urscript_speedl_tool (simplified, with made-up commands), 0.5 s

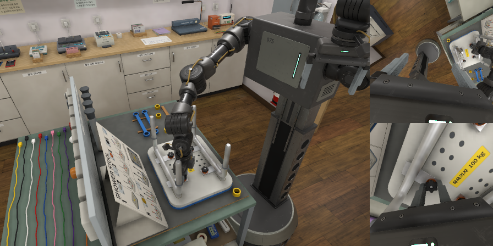R -11 814 679, 0 100 0, 34 0 94, 29. L 385 319 574, 0 100 0, -96 0 29, 110. Base. Camera 876, 0 61 79, 100 1 0

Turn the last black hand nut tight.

right: speedl(in_tool([0.000, 0.000, 0.000, 0.01, 0.01, 2.09]), a=5)
right: rq_move(206)
left: speedl(in_tool([0.000, 0.000, 0.000, 0.00, 0.00, 0.00]), a=5)
left: rq_move(0)
set_base([0.000, 0.000, 0.000])
